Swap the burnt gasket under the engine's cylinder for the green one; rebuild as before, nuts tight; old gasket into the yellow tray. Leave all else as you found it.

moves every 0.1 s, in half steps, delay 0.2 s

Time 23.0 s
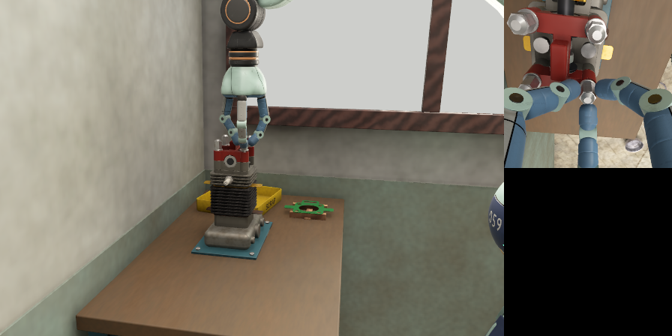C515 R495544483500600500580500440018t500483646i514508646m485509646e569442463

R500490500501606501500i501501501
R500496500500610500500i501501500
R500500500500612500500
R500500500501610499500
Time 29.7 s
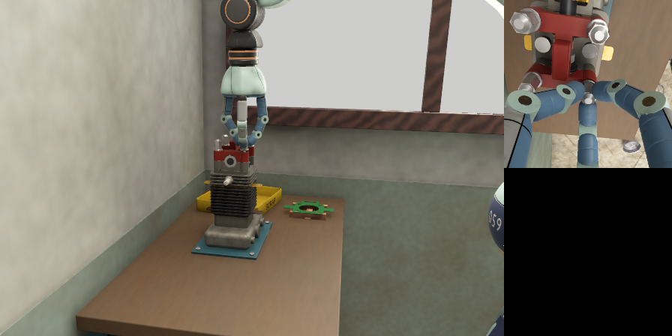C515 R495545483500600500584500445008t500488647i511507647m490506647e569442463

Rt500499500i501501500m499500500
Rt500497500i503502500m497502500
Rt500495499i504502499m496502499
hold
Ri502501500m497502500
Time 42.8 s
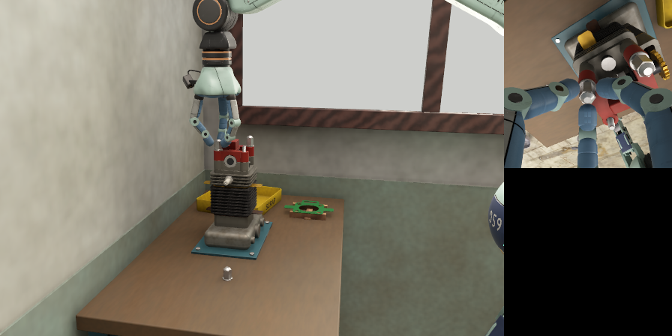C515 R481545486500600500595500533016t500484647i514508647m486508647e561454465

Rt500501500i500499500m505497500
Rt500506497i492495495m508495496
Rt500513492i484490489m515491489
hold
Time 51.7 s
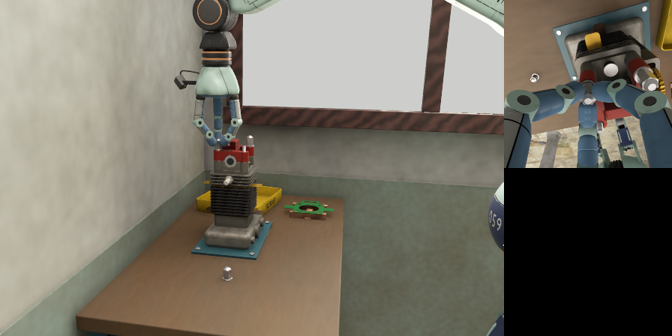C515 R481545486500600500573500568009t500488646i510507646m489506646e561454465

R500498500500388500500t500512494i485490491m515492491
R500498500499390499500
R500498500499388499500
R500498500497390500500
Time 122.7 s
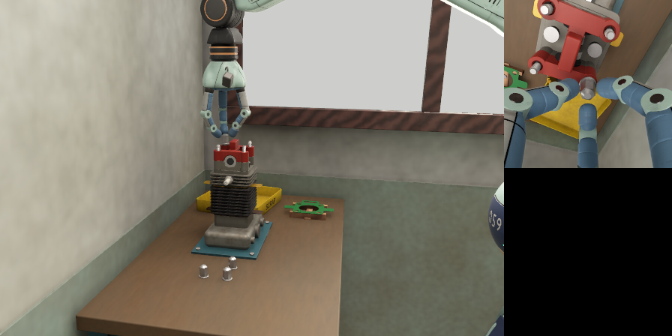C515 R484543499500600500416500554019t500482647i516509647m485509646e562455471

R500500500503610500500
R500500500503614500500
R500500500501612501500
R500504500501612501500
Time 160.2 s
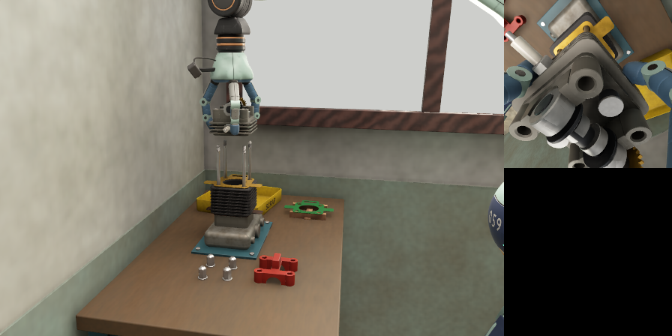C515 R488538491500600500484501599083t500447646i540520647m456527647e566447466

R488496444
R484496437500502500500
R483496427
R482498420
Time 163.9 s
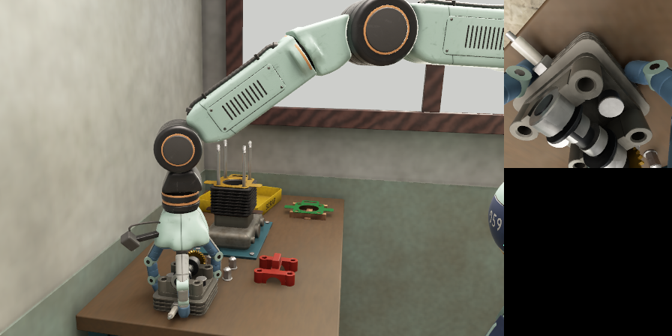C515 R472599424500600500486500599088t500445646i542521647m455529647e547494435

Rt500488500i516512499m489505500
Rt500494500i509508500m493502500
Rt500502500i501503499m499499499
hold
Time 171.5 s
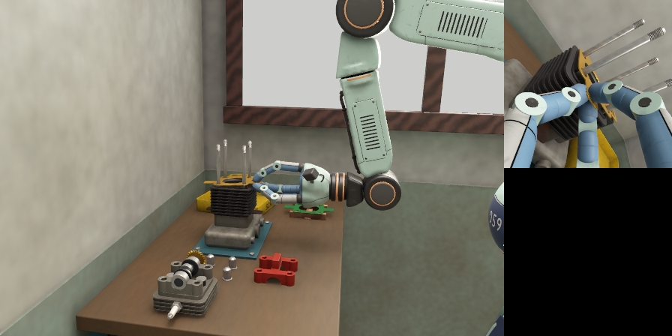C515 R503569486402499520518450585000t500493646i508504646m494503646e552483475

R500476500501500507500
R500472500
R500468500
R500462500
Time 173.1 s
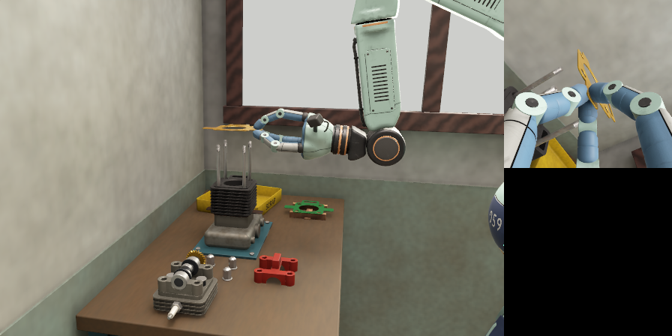C515 R503541486402493520521450584000t500493646i508505646m494503646e560458472

R507498456
R511500434
R513502421
R515506409
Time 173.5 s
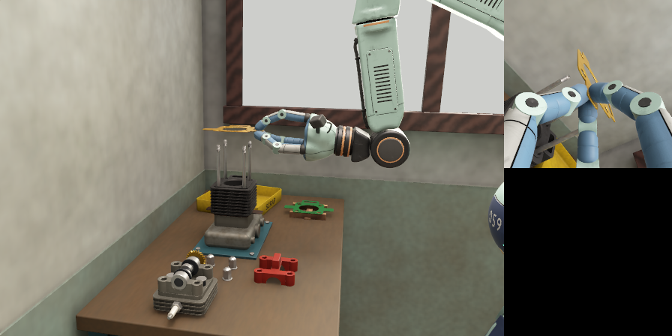C515 R505541477402493520521450584000t500493646i508505646m494503646e558458465

R521516403
R529542415501500499500
R535568434500500497500
R537582454498500491500
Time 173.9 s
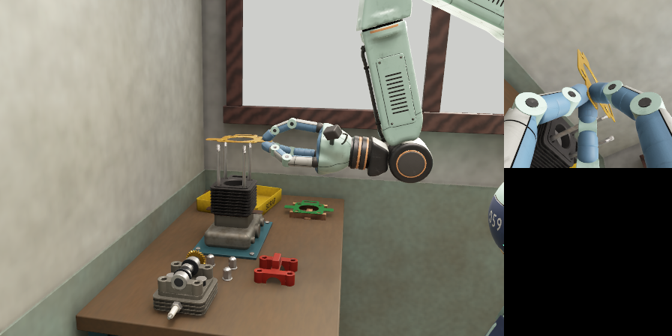C515 R510546458402494520520450584000t500493646i508505646m494503646e553464445

R537590464498500489500
R538592471498498486500
R540594470497498484500
R536592471498498486500
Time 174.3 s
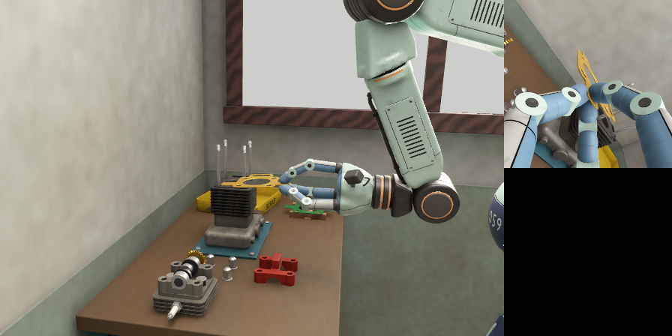C515 R518565449402502519516450585000t500493646i508505646m494503646e548483434

R531594475498500486500
R522588486496500487500
R512578492498498489500
R504562496499498490500
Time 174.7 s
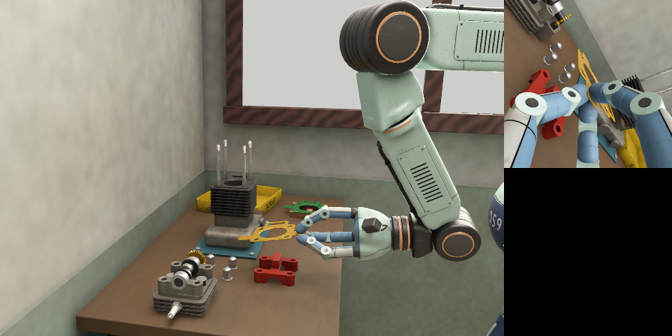C515 R525586443402512518510450586000t500493646i508505646m494503646e548500425

R501546499498500491500
R501526499498500486500
R500508500495500480500
R500502500496500477500
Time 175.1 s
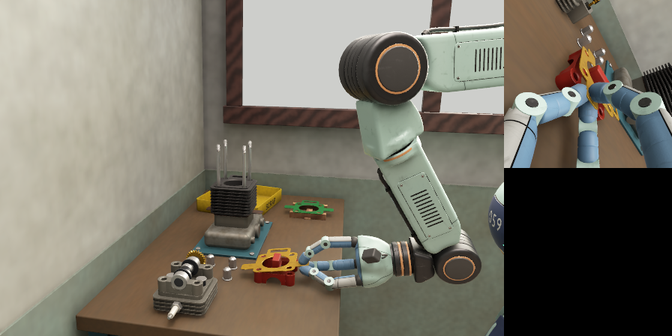C515 R525596443403518518507451587000t500493646i508505646m494503646e548507425

R500502500496500477500
R500502500496500477500
R499502501497500479500
R499502501497500484500
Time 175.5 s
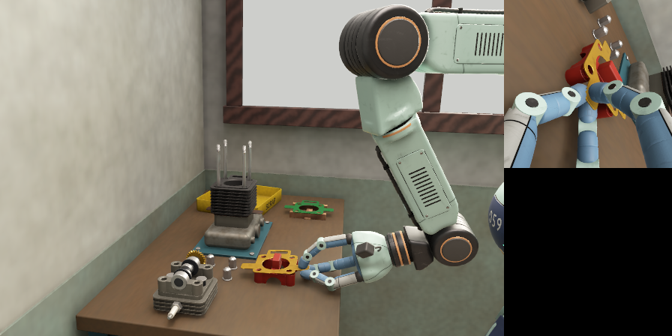C515 R525597443408536517498453588000t500493646i508505646m494503646e548496427

hold
hold
Rt500509495i488493493m511494493
Rt500503498i495497498m504498498
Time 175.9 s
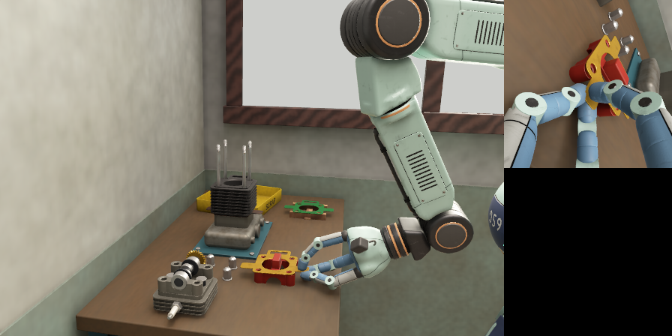C515 R525598443411542516495455589000t500493646i508504646m494503646e548491428

Rt500499500i501500500m499500500
Rt500497500i502502500m497502500
R500500500t500496500i504503500m496503500
Rt500489499i509506500m491506500
Rt500489500i509506500
Rt500493500i504503500
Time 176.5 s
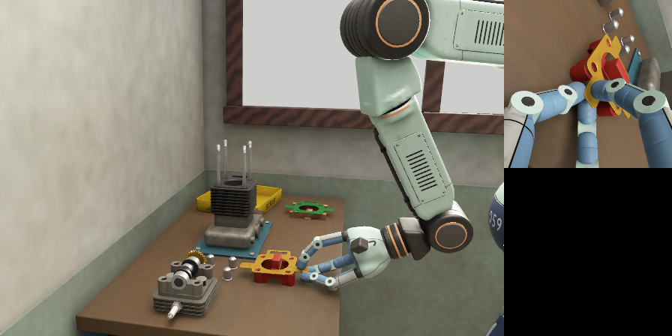C515 R525598443411542516495455589008t500488647i512506646m491504646e548491428

Rt500499500
Rt500501500m499501500
hold
R506500500
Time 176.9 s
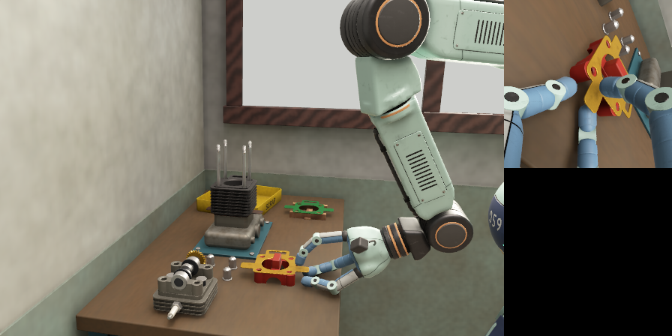C515 R525598443411542516495455589023t500480646i517510646m484509646e548491428

R511500498
R517500495
R520500495
R521500497
R521500497
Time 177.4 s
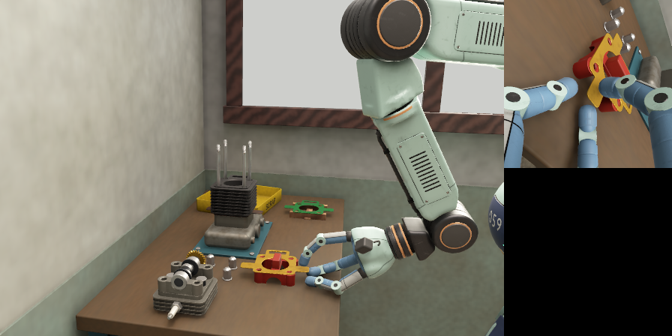C515 R528598442411542516495455589023t500481646i517510646m484509646e548493426

hold
R504500499
hold
hold
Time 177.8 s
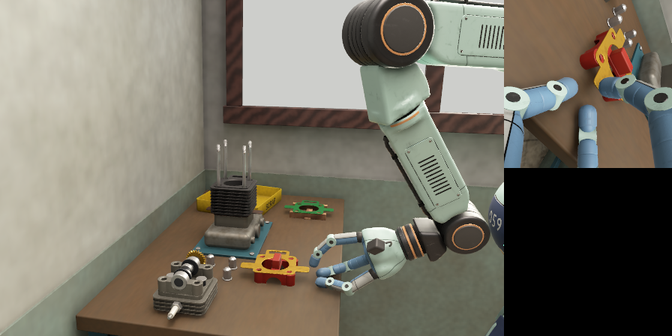C515 R531598442411542516495455589023t500481646i517510646m484509646e549494424

R497478505500502497500t500493500i505503500m494504500
R492456509497504494500t500481500i516509500m484510500
R491444514492506485500t500471500i525514500m474515500
R488438516489508475500t500465500i532518500m468519500
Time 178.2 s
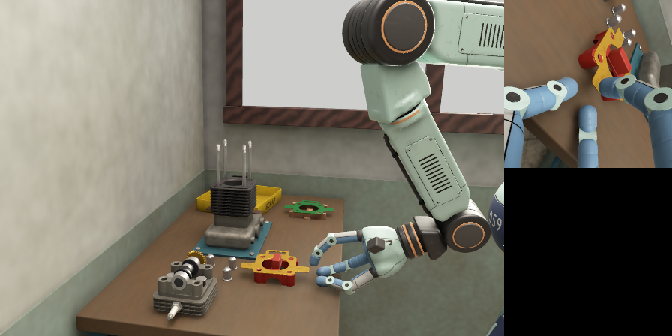C515 R531595443412544517495455589029t500477646i519511646m481511646e549487426

R485436519487510474500t500467500i530517500m469518500
R485438522489510475500
R484438525487510477500
R482436524487508479500
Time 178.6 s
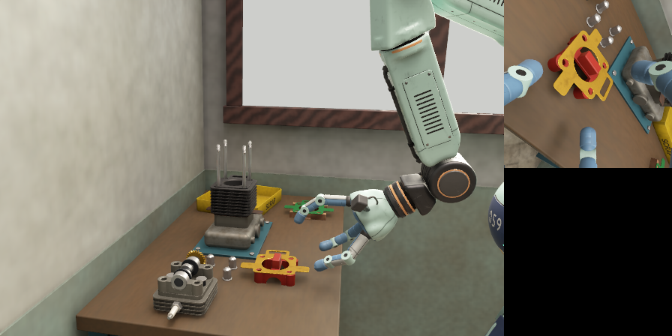C515 R528582446421559518494464593108t500437647i553530647m447531647e558457434

R480440529488508481500
R479444530488508481500
R477444531488506481500
R474446534490504482500
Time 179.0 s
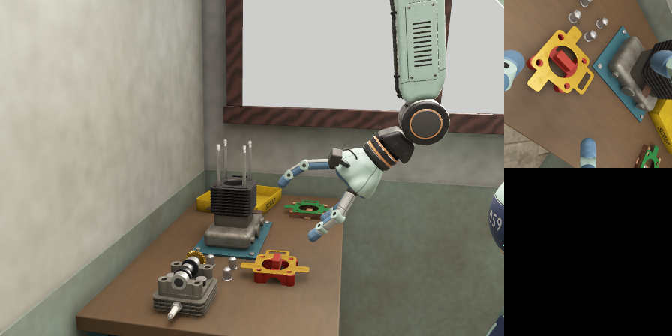C515 R525568452432572516496474596122t500431647i559534647m440535647e574435444

R474448534491504481500
R474446534491502481500
R474450534493500480500
R471450539494500478500
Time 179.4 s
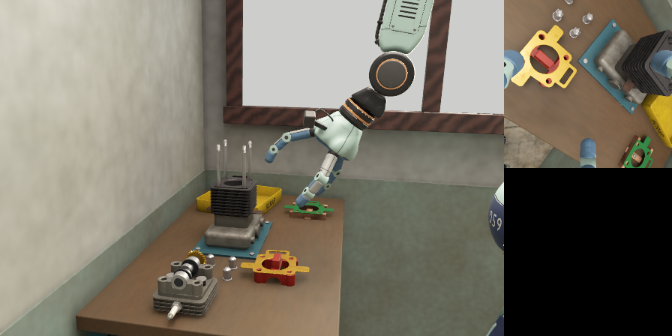C515 R519556459443581512496482598122t500431647i559534647m440535647e588424450

R468456539494500478500
R467460541496498477500
R463466546496498474500
R459472547494498473500
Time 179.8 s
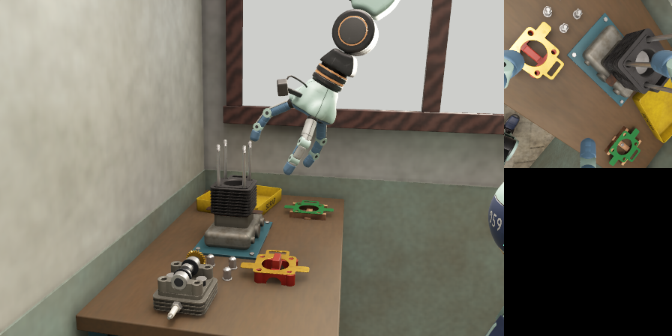C515 R513546467457590507492488599122t500431647i559534647m440535647e593421453

R456480547494498473500
R453486550496496471500
R452494551497496470500
R450500550497496470500
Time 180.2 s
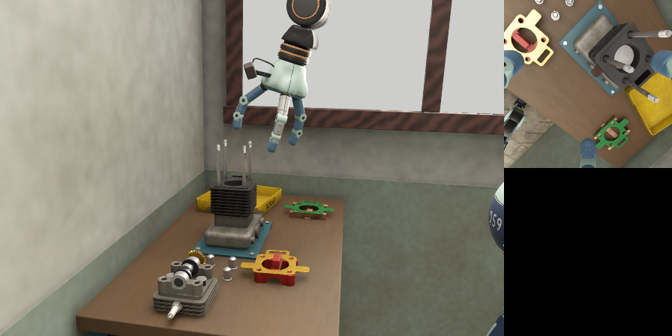C515 R504540478476597503488494599122t500431647i559534647m440535647e584427459

R452504548496496471500
R453506547497496476500
R461506540501498489500
R469506531503502500500
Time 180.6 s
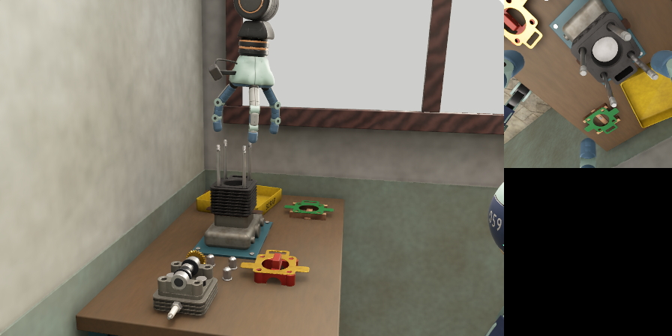C515 R494540488498600499484501599122t500431647i559534647m440535647e569443466

R485502516
R496500504
hold
hold
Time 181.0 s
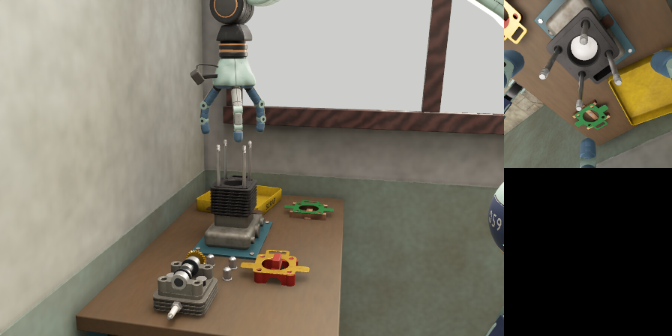C515 R489541494500600500485500599122t500431647i559534647m440535647e566448468

R500520500
R500542500
R499556499
R497560500
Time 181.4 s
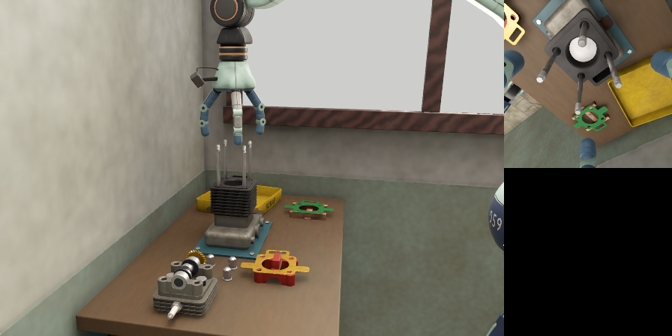C515 R489546494500600500485500599122t500431647i559534647m440535647e565449468

R500564500
R500562500
R500562500
R500558500
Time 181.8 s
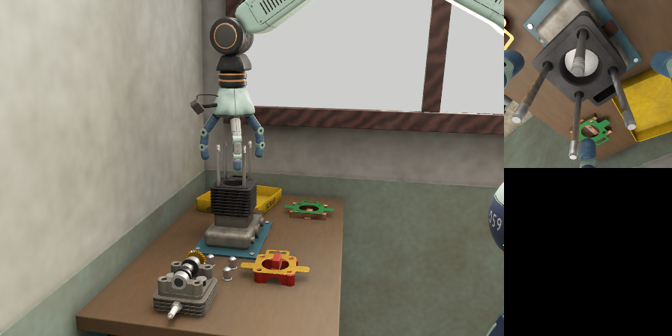C515 R489559494500600500485500599122t500431647i559534647m440535647e561455470

R500548500
R500536500
R501518499
hold
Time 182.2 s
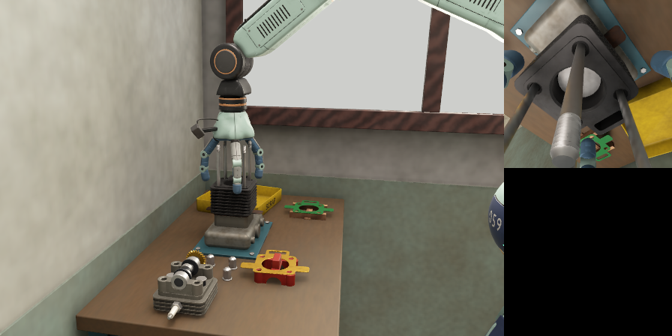C515 R489570494500600500485500599122t500431647i559534647m440535647e559461471

R500500500
hold
Rt500506500i496498500m504497500
hold
Ri496498500m504497500
Rt500498500i496498500m505498500
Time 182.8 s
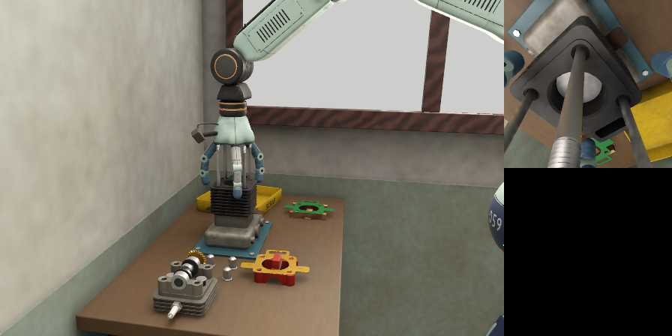C515 R489571494500600500485500599118t500434647i558533647m442533647e558461471

Rt500497500i496498500m505498500
Ri496497500m505498500
Ri496497500m505497500
Ri496497500m505497500
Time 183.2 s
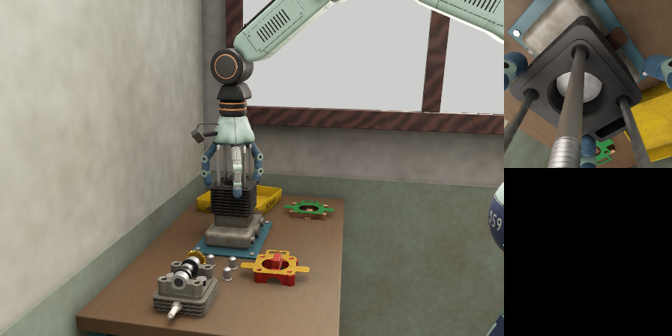C515 R489571494500600500485500599110t500433647i553530647m448530646e558461471

Ri495498500m505497500
Ri495498500m505497500
Ri495498500m505497500
Ri496497500m504497500
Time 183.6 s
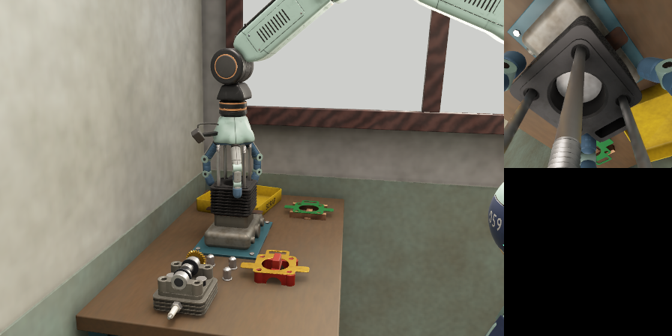C515 R489571494500600500485500599102t500432647i547528647m453527646e558461471

Ri496497500m504497500
Ri496497500m500500501
Ri496498500m500501500
Ri496498500
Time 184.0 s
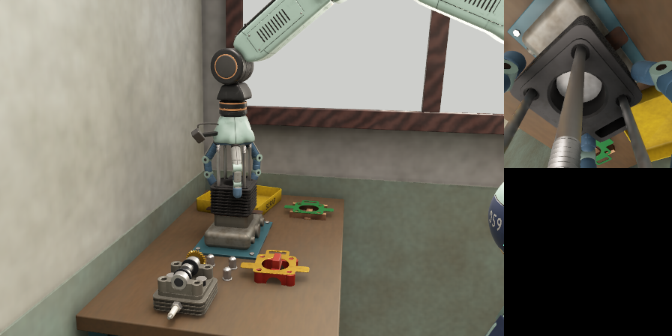C515 R489571494500600500485500599096t500432647i542524647m455525647e558461471

Rt500512500i495497499m506497499
Rt500524499i481489496m520489496
Rt500535497i467481489m535480490
Rt500542493i457475480m543476482
Rm542478483
Rm542479483
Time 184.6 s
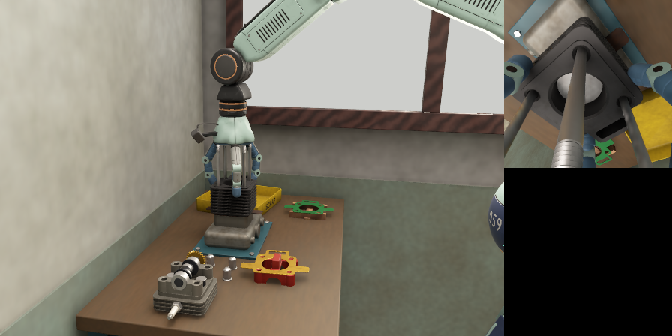C515 R489571494500600500485500599087t500439647i540524646m459522646e558461471

hold
R501496501
R501494501
R500490503
R500486503t500539493m542480482
R501482501501498501500
R501478501
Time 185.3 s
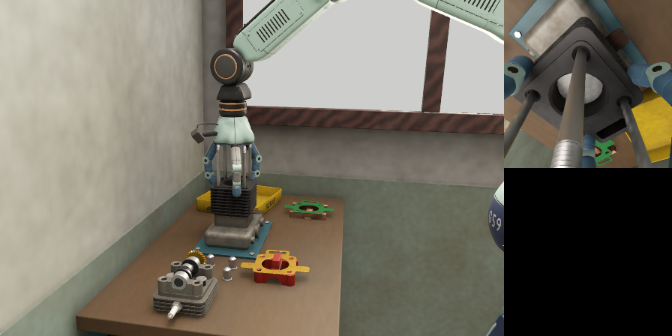C515 R489571494500600500485500599086t500440646i540523646m459522646e559461471

R500472503t500539493i458476481m541477482
R500466503
R500458503
R500454503
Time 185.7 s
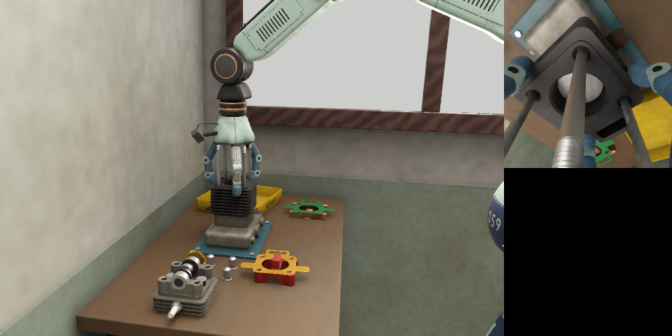C515 R489570494500600500485500599086t500440646i540524646m459522646e559460470

R500452503
R499432501
R500428503
R500434503
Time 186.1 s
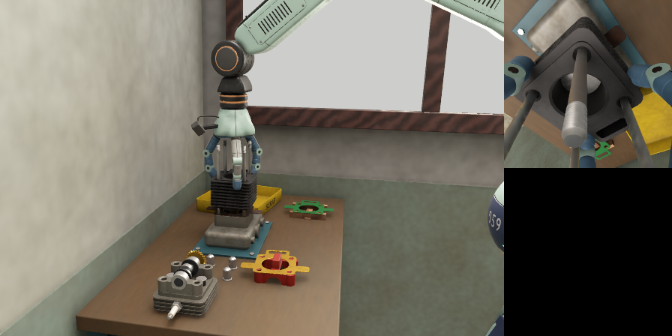C515 R489565494500600501485499599086t500440646i540524646m459522646e561456469

R500438503
R500434503
R500428503
R500426503
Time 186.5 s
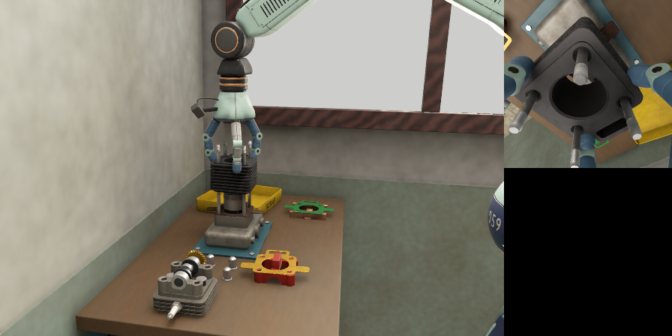C515 R489556494500600501485499599086t500440646i540524646m459522646e563452469

R500428503
R500432503
R500436503
R500442503
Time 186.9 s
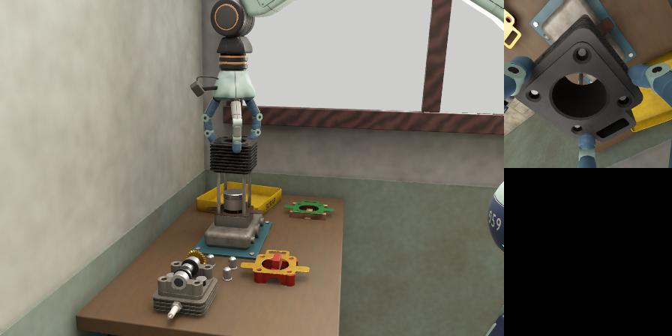C515 R489544494500600500485500599086t500440646i540524646m459523646e566448468

R500446503
R500448503
R500450503
R500452503
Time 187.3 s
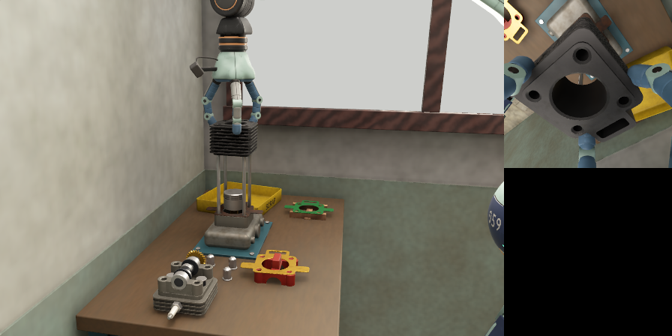C515 R489536494500600500484500599086t500440646i540524646m459523646e568445468

R501456501
R500464500
R501474499
hold
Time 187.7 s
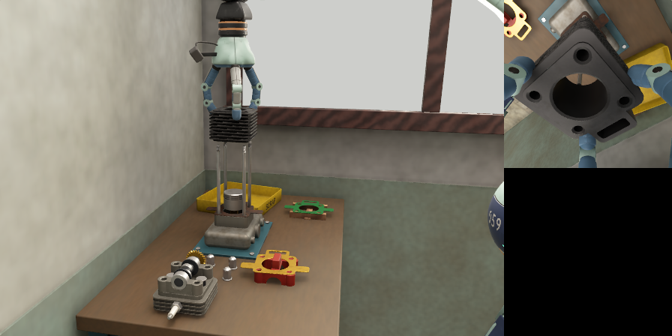C515 R489530494500600500484500599086t500441646i540524646m459523646e569444467

hold
hold
R502488490
R505488479
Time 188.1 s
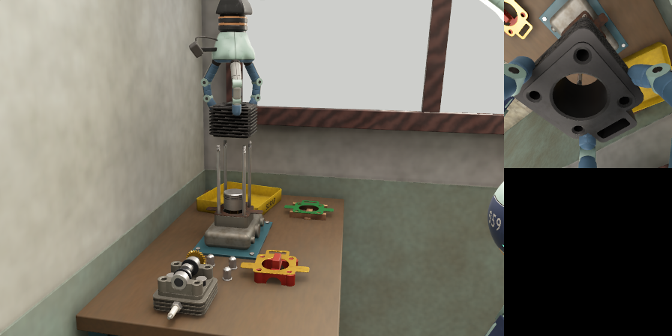C515 R489528494500600500484500599086t500441646i540524646m459523646e569443467

R509488471
R512492465
R512492460
R512488454
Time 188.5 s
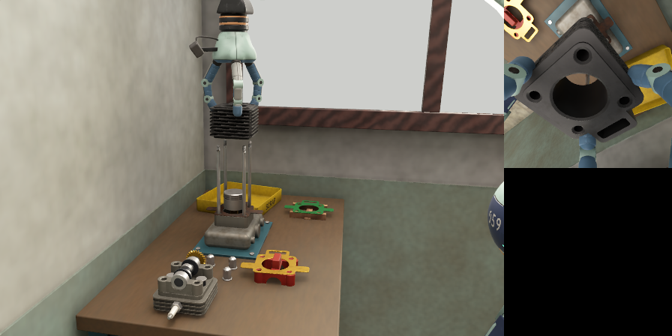C515 R490529488500600500484499599086t500441646i540524646m459523646e571441464

R514488447500500497500
R516488443
R516488437
R518488433
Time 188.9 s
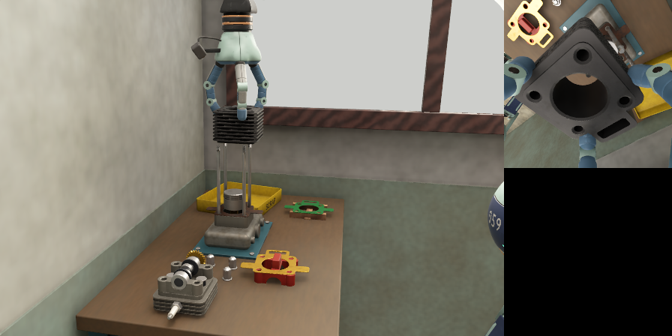C515 R493529477501600501484499599086t500441646i540524646m459523646e573437459

R520488426500502500500
R520488423
R520488420
R520488420
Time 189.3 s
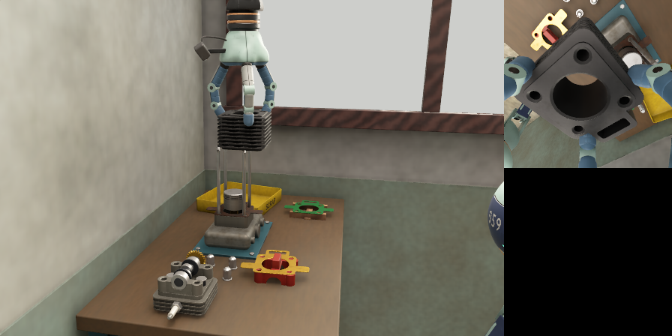C515 R496529461501600502485499599086t500441646i540524646m459523646e576433452

R521490419499500499500
R520490420
R519494422
R520502423500500497500
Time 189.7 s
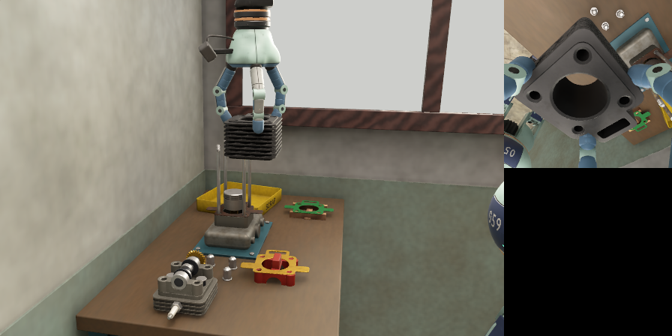C515 R501529443501600502485498599086t500441646i540524646m459523646e579430445

R520516426
R518528433500500500500
R516540443
R514550453
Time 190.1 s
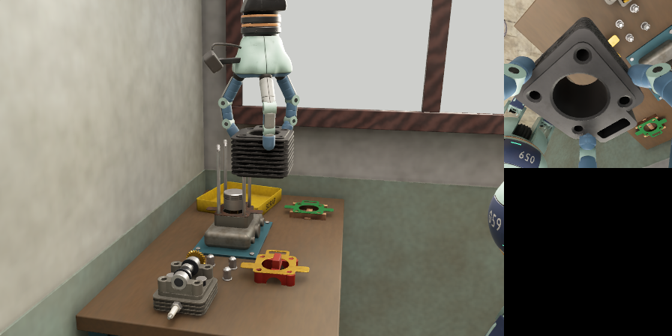C515 R504534427502600503485498599086t500441646i540524646m459523646e579431438

R509560468499500499500
R505566479
R503568489
R503570495
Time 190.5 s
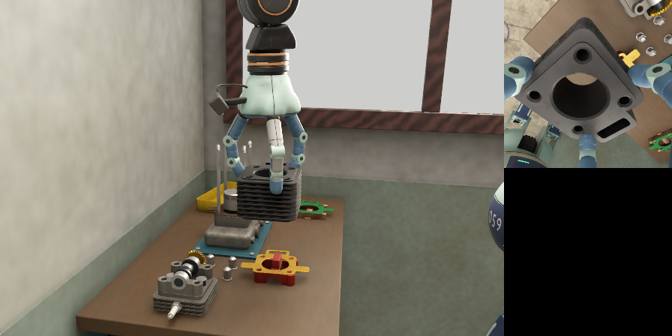C515 R506550419503600503485498599086t500441646i540524646m459523646e574436434

R501566499
R503562500
R501554501
R501550501
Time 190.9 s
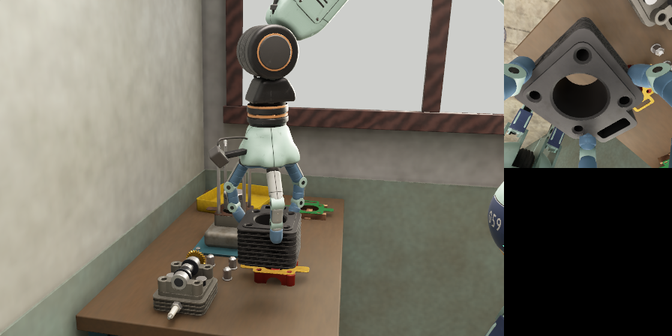C515 R506567418503600503486498599086t500441646i540524646m459523646e567445432

R501544501
R503538500
R501530499
R501526499
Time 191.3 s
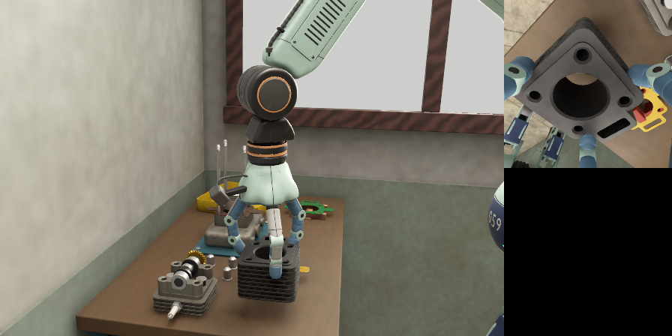C515 R506580418503600503486498599086t500441646i540524646m459523646e561452431

R501520501
R501514501
R501508501
R501504499
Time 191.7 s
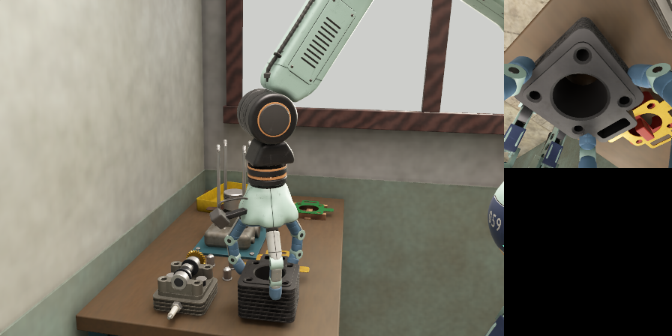C515 R506587418503600503486498599086t500441646i540524646m459523646e559457430

R501498499
hold
hold
hold
